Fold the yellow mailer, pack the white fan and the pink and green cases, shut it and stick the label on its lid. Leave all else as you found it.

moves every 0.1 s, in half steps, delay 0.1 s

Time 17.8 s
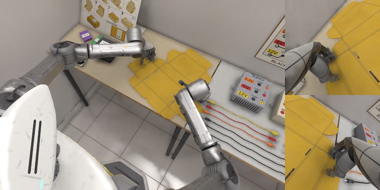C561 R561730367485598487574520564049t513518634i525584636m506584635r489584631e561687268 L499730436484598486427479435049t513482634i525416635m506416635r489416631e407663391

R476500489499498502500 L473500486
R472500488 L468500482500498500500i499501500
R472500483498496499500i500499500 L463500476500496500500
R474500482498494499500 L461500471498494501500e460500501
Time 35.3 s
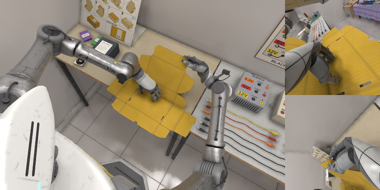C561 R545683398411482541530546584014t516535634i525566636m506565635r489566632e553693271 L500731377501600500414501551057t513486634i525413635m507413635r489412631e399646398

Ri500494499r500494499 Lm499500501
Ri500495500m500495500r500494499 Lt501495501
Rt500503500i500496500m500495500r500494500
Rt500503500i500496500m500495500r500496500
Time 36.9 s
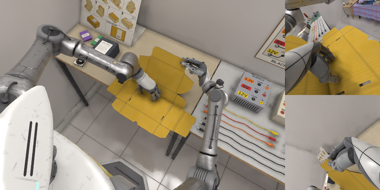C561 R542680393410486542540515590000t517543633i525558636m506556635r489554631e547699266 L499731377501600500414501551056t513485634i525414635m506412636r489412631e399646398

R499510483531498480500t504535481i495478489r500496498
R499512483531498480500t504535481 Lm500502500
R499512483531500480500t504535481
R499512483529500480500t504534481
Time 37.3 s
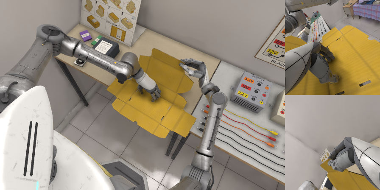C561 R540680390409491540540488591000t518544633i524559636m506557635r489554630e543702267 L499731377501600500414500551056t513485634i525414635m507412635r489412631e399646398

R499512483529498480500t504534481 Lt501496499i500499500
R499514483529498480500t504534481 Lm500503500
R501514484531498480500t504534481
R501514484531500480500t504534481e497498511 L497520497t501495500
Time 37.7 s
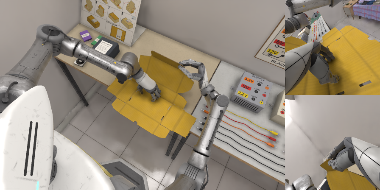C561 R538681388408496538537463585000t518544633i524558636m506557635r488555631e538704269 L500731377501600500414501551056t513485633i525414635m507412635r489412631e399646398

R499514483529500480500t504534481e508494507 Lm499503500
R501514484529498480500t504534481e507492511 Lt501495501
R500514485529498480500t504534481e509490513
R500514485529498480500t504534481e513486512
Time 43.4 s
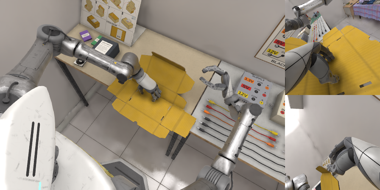C561 R564683376407498537534455582023t515531634i525570635m507570635r489570631e556694264 L500731377501600500414501551056t513486634i524414635m506414636r489412631e399646398

R498498501
hold
Rt501507500i501511501m500504502r500501500
Rt505529495i503541498m500526506r499513503
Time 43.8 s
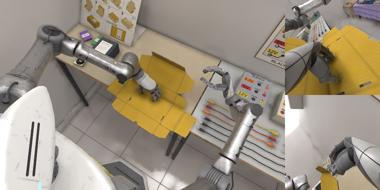C561 R564683376407498537534455582023t515531634i525570635m507570635r489570631e556694264 L500731377501600500414500551056t513486634i525413635m507413635r489412631e399646398

Rt510553483i504561487m500560499r498541501
Rt513560471i503566471m499575484r494569486 Lt501495500
Rt510546471i501539478m498561474r494564476
Rt505522483i500518486m498532479
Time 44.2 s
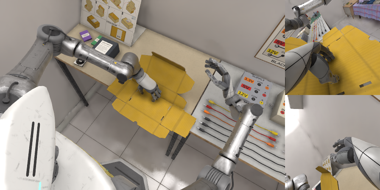C561 R564683376407498537534455582034t525580621i529632624m507629636r486613632e556694264 L500731377501600500414500551056t513486634i525413635m506413635r489412631e399646398

Rt502506494i500506494m499511491 Li499500500
Rt500499500i501500500m500496503r499502498
Rt499496502i501489510m500449522r500481512 Lt501494500
Rt499492500i502481516m500398501r504423516
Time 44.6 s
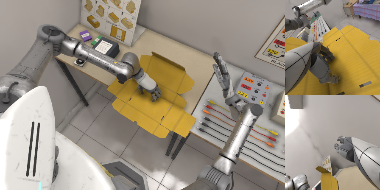C561 R564683376407498537534455582037t530602604i529651609m505659617r482651611e556694264 L500731377501600500414500551056t513486634i524413635m506413635r489412631e399646398

Rt498487498i502477516m501398456r507394477
Rt498487498m502440433r507419440
Rt499492500i501488506r503467443
Rt499495502i500492503 Li501500500
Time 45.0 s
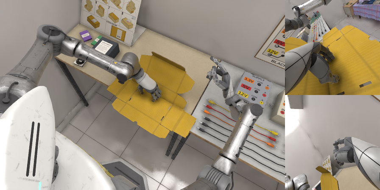C561 R564683376407498537534455582000t528590602i531626628m506544587r489543594e556694264 L500731377501600500414500551056t513486634i524413635m506413635r489412631e399646398

Rt500498500r500500493 Li501500501
R497502495501500498500t500499499r500501495
R491514466503504489500t500500498m500500498 Lm500502500
R483528430506508479500t500499500 Lt501493500
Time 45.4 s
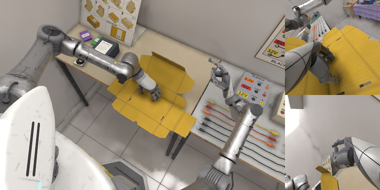C561 R564683375407498537534455582000t527586602i531619631m506544571r489540566e556694264 L500731377501600500414501551056t513486634i525414636m507413635r489412631e399646398

R480536408508508473500
R478536406508506473500 Lt501494500m500499500
R478538408508506473500
R476538407511506472500e473522410 Li500500499
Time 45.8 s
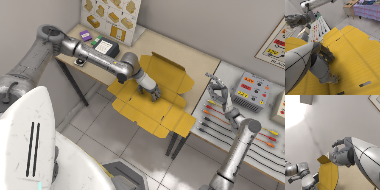C561 R561690359411513543530445578000t527585602i531618631m506544571r489540564e552701246 L500731377501600500414501551055t513485634i525413636m506415635r489412631e398646398

R471538408511506472500e469518409
R466538412509508471500
R450540422509508471500
R434540434511506472500
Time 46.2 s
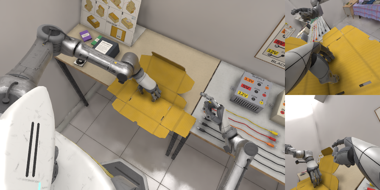C561 R555699340418528550522434572000t527585602i531618631m506544571r489540564e544706225 L500731377500600500414500551055t513485634i525413635m506414635r489412631e399646398

R423538443510506474500
R418538446508506473500
R418538448508506473500
R418538448509506471500 Li500501501m500499501
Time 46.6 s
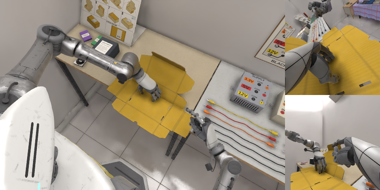C561 R540708327428540557511426567000t527585602i531618631m506544571r489540564e529710209 L500731377500600500414500551055t513485634i525413635m506413635r489412631e399646398

R418538448509506471500
R419542450508506473500
R424552462511508472500
R428564476509508471500
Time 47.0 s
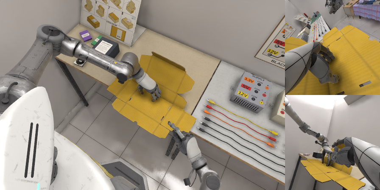C561 R523717316442550564499421561000t527585602i531618631m506544571r489540564e511711196 L500731377501600500414501551055t513485634i525413636m506414635r489412631e399646398

R437576494509506471500
R445584509509506471500
R450586514508508473500e448506512 Li500501500
R454586515506508473500e476502503
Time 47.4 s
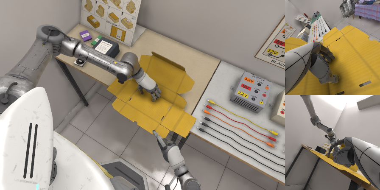C561 R510733314457556571485418556000t527585602i531618631m506544571r489540564e494712194 L500731377501600500414501551055t513485634i525413636m506414635r489412631e399646398

R466574515505504483500e496502507
R481558513e501508519 Li500501499
R490548518e512510522
R495542524500500500500e529510521 Lm500499500
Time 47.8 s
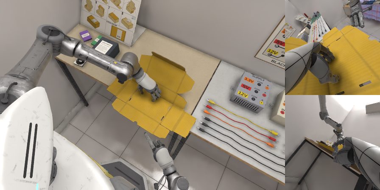C561 R503749318467557575477418553000t527585602i531618631m506544571r489540564e490713196 L500731377501600500414501551055t513485634i525413636m506413635r489412631e399646398

R505528533e534510527
R513508539e529510530
R511474526493500496500
R508444507485500493500 Li500499501
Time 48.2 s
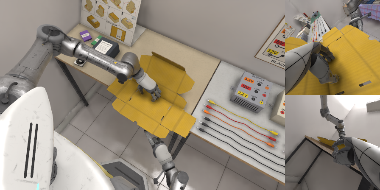C561 R504755324467557575477418552000t527585602i531618631m506544571r489540564e495715202 L500731377500600501414500551055t513485634i525414635m506413635r489412631e399646398

R509430498480500492500i499499501 Lt501495501
R513426504476500489500e543486475
R517430513472500488500i499503499e532496499
R521436519471500487500i500505498e518508524 Lt501496500
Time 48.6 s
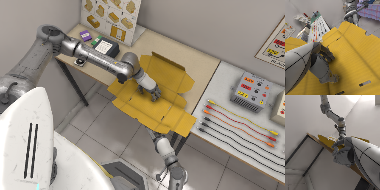C561 R506743325470569566472428563000t527585602i531614633m506544571r489540564e504712196 L500731377501600500414500551054t513484634i524414636m506413635r489412631e399646398

R523446521469502486500i500506498
R524456524469502486500i500506498r500501499 Li501498500m500501500
R525462528469502486500i499506498 Lt501497500
R526468531467500484500r500501500
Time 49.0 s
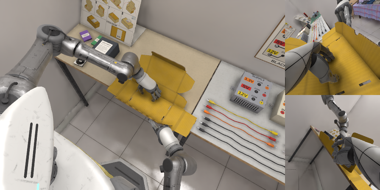C561 R511732328478584549466446577000t527585602i531618632m506544571r489540563e508714204 L500731377501600500414500551055t513484634i524414636m506413635r489412631e399646398

R526476531467500484500
R526482533467502486500r500500501
R526492537467502486500
R526500537467502486500 Lt500498500
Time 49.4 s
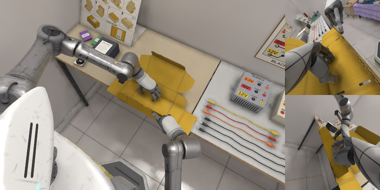C561 R516727334488595528461469587000t527585602i533619631m506544571r489541563e517717220 L500731377501600500414500551055t513484634i525413635m506413635r489412631e399646398

R518504524478502491500i496503499
R507502511
Ri495501499 Li500500501
R502502501498500499500 Li500501500
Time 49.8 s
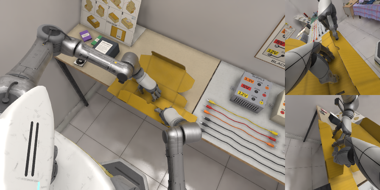C561 R520727338494599514460485590000t527585602i533621630m506544571r489541563e524716232 L500731377501600500414500551055t513484634i525413635m506414635r489412631e399646398

R502504501i496500500 Lt500499500
hold
R499504498500504500500
R485498479506510502500i496498501e458512475 Lm500499500
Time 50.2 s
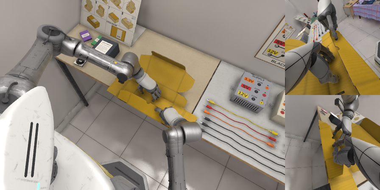C561 R520726338494599514459485590000t527585602i532622630m506544571r489541563e524716232 L500731377501600500414501551055t513485634i525413635m506414635r489412631e399646398

R469492457511520505500i496497501
R460496446513526506500
R457504447513530504500i499497501
R461514451510532503500i500498501e397496419
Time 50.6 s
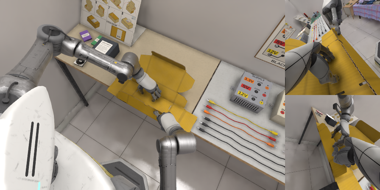C561 R515725331493597522471477593000t527585602i529620631m506544571r489541563e511718222 L500731377501600500414501551055t513485634i525413635m506414635r489412631e399646398

R465520450508532502500e422484412
R479520444504530499500i502500500e437476412 Lt500499501
R496520436502530499500e442472416
R522526434498532499500i502501500e459468423
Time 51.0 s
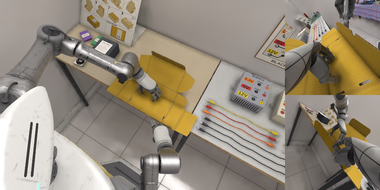C561 R508728321498596529493471595000t527585602i529618631m506544571r489541563e493715204 L500731377501600500414501551055t513485634i525413635m506413635r489412631e399646398

R542532436496530501500
R556532454496528501500 Li500501500
R558528480496524501500
R554516514494510500500
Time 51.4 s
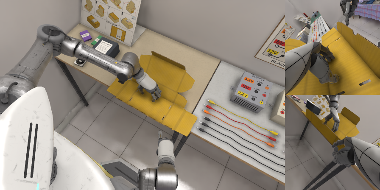C561 R516734308503596528515472595000t527585602i531619631m506544571r489541563e485710190 L500731377501600501414500551055t513485634i525413635m506413635r489412631e399646398

R550504542494494498500
R547496552492480500500
R542492546489470501500
R534486540487466500500 Lt500500501
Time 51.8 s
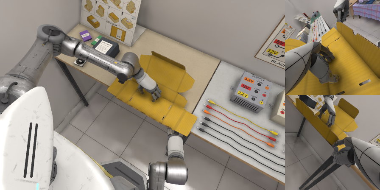C561 R527736314503597523513477596000t527585602i531619631m506544571r489541563e499713198 L500731377500600500414500551055t513484634i525413635m506413635r489412631e399646398

R525482535488468498500i500501499
R519482535486468498500i500502499
R516480536485468500500
R509480538485468500500i500502499
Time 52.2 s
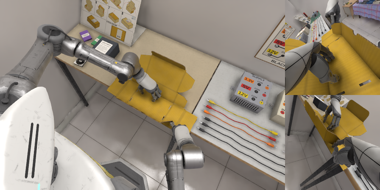C561 R533733322499599514489486598000t527585602i531618631m506544571r489541563e527711208 L500731377500600501414500551055t513485635i525414635m506413635r489412631e399646398

R500482542484468497500 Lt500500499
R491482543485468495500
R487482544485470495500e553480587 Li500500501
R473486542485470495500i501502499
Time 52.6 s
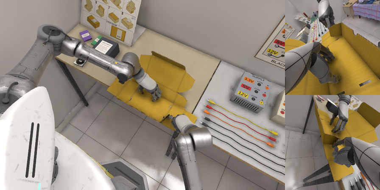C561 R534729330500600503466498594000t527585602i531618631m506544571r489541563e545705223 L500731377501600500414500551056t513486634i525414635m506413635r489412631e399646398

R460492536485472493500 Lt500499501
R445500515491480495500i501502499
R438508492496488499500
R454506486500494500500 Li500499500
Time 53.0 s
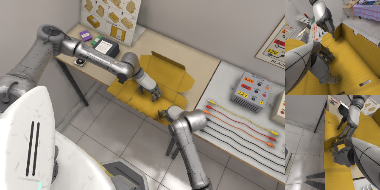C561 R526728336505600493449508586000t527585602i531619631m506544571r489541563e550703238 L500731377501600500414501551056t513485634i525414636m506413635r489412631e399646398

R485502493i501501500
R529494507499504502500
R565488513501512502500
R566492497507518504500i500499501
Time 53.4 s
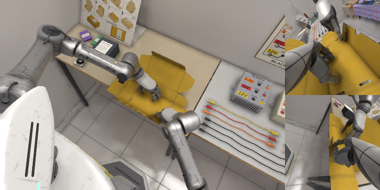C561 R523728335505600493448509585000t527585602i531621630m506544571r489541563e549704238 L500731377501600500414501551055t513485634i525414636m506413635r489412631e399646398

R550502473513524506500i500499501
R551504457511520505500e487504425
R567502458i500499500e508488440 Li500499499
R585502488494494507500
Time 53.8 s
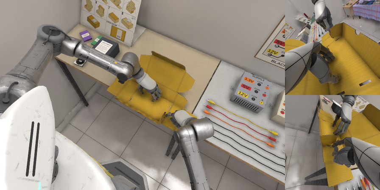C561 R536728331500600499461501592000t527585602i531620631m506544571r489541563e549703227 L500731377501600500414501551055t513485634i525414636m506413635r489412631e399646398

R594500522481484513500
R591496546475482520500
R579496555473482521500 Li500500501
R563500561473484521500 Lm500500501
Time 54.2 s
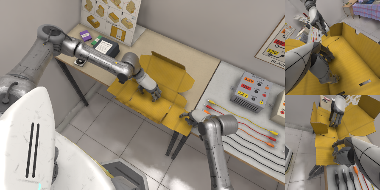C561 R554728333492599488453506588000t527585602i531619631m506544571r489541563e562693234 L500731377500600501414500551056t513485634i525413635m506413635r489412631e399646398

R551504568475486520500
R541508577481488515500
R536508582486492511500
R508506563
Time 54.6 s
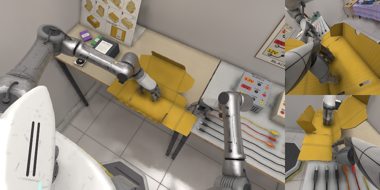C561 R565729346479593469442513580000t527585602i531619631m506544571r489541563e568682260 L500731377501600500414501551055t513485634i525414636m506414635r489412631e399646398

R479502535498500499500
R476500511
R489500503
hold
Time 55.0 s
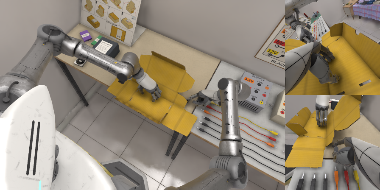C561 R564730355477591466440515579000t527585602i531619631m506544571r489541563e566679272 L500731377501600500414501551055t513485634i525414636m506413635r489412631e399646398

hold
Lm501499500
hold
R489498488501500498500 Lt500499501
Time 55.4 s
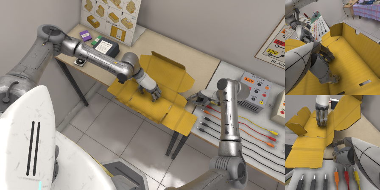C561 R564730356478591466440515579000t527585602i531619631m506544571r489541563e566680272 L500731377501600500414501551055t513485634i525414636m507413635r489412631e399646398

R467498465502500499500 Lm500499500
R449496447507500496500 Li500499500
R441490447513500491500
R439486459521502487500e485542424
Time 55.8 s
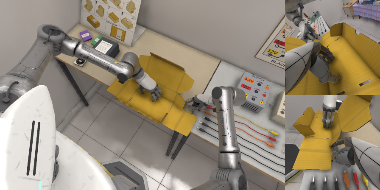C561 R557729348481593470441514579000t527585602i531619631m506544571r489541563e566684263 L500731377500600500414500551055t513485634i525413636m507413635r489412631e399646398

R440486476526502485500
R440490490526506483500 Lt500499500
R441494501524510482500i501500500
R441500509522514484500 Lm499500501
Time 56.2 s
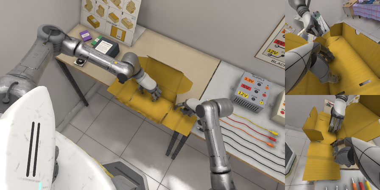C561 R545727344492599488445506583000t527585602i531618631m506544571r489541563e562692248 L500731377500600501414500551056t513485634i525413635m507413635r489412631e399646398

R443504514519520487500
R449506518513526491500
R456508520507532496500 Lm499501500
R463512526502532499500 Lt500499500
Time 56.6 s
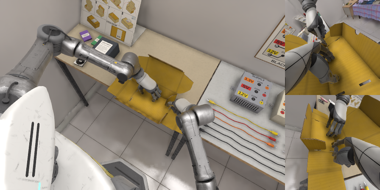C561 R535728348499600500460500592000t527585602i531618631m506544571r489541563e553701243 L500731377501600500414501552056t513485634i525413636m507413636r489412631e399646398

R475514534501530498500
R486512533498522499500i500502499
hold
R503500497501496498500
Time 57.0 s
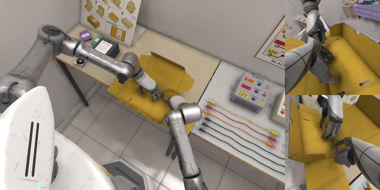C561 R530730354499600500478500598000t527585602i531618631m506544571r489541563e543707247 L500731377501600500414501551056t513485634i525413635m506413635r489412631e399646398

R514492473501480498500 Li500500499
R524486461500468500500 Lm501500500
R533486468499464502500e553466478
R542490477494466505500 Li500500501
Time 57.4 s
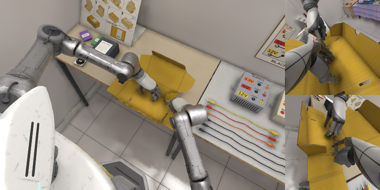C561 R534728348500600500463500593000t527585602i531619631m506544571r489541563e549704244 L500731377501600501414500551056t513485634i525413635m506413635r489412631e399646398

R551492482486470511500
R562490475486478512500i500499500
R575484460491488508500
R578470450502494499500
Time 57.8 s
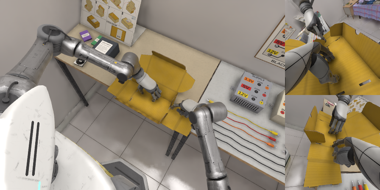C561 R545726343495600493446503584000t527585602i531619631m506544571r489541563e560695243 L500731377501600500414501551056t513485634i525413635m507413635r489412631e399646398

R575452452512494493500 Li500501500
R559452464513494491500
R530472482508496494500
Lt500499500
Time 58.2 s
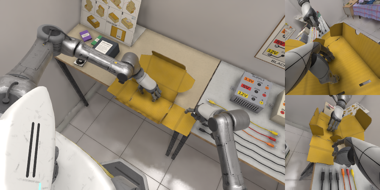C561 R559718334500600500442500582000t527585602i531618631m506544571r489541563e568687232 L500731377501600500414501551056t513485634i525413635m507414635r489412631e399646398

hold
hold
R498498501
hold
Lm499500501
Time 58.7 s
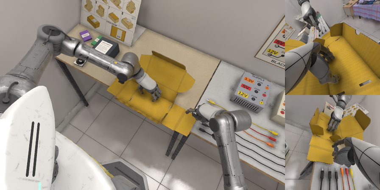C561 R560718334500600500442500581000t527585602i531618631m506544571r489541563e568687231 L500731377501600500414501551056t513486634i525413635m507414635r489412631e399646398

hold
Lm499499501
Lt500498501
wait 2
Rt499495506i499500501m500499502
R498498501t494476522i497498502m500500521r500500501
Rt486436534i496494504m500523553r500501504
Rt485423526i496493504m501557560r500501505
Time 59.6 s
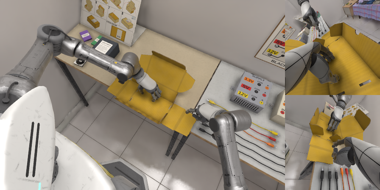C561 R560717334500600500442500581000t525579610i530618632m505542575r489541563e568687231 L500731377501600500414500551055t513485634i525414635m506414635r489412631e399646398

R498500499t489438510i497496502m501567540r500501505 Lt500498500m500498500
Rt494461497m501547512r500502505
Rt497481496m501520500 Li501500500
hold
